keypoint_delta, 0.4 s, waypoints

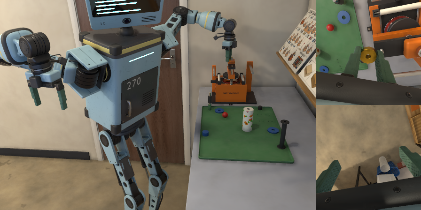R -402 393 896, 1 100 0, 91 -1 -41, 110. L 409 529 1737, -1 100 -1, 55 1 84, 27. Base. Camera 1627, -3 43 90, 100 7 0

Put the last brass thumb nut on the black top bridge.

R500500500501500500501500500 L529517523491499495511500507 B500500500
